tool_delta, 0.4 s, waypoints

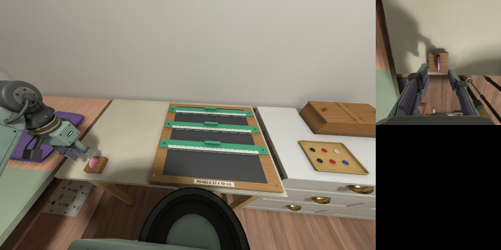R -381 404 225, 0 100 1, 100 0 -7, 42. Base. Head 5 48. Camera 513, 0 74 67, 100 0 0

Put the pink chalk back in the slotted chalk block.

R468499462500499500518 B500500500
